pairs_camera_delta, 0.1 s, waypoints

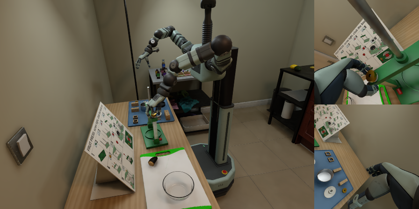R -107 -297 1433, 4 94 35, -91 18 -37, 81, tips 13 -10 103, 18 89 104, 3 90 105, -11 90 102. L -15 53 965, 6 89 46, 87 -27 41, 40, tips 13 -13 104, 19 -65 105, 5 -65 105, -9 -34 55. Base. Camera 1529, -7 -89 -45

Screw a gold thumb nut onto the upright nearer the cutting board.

R: position x=-1 y=+0 z=+1 rotation rx=-0.1 ry=+0.0 rz=+0.0 | L: position x=-3 y=+0 z=+4 rotation rx=+0.2 ry=+0.7 rz=+0.1 grip=-11 thumb thumb_x=+0 thumb_y=-5 thumb_z=+0 index index_x=+0 index_y=+7 index_z=+0 middle middle_x=+0 middle_y=+6 middle_z=+0 ring ring_x=+0 ring_y=+0 ring_z=+0 | base forward=+0 left=+0 turn_left=+0.0
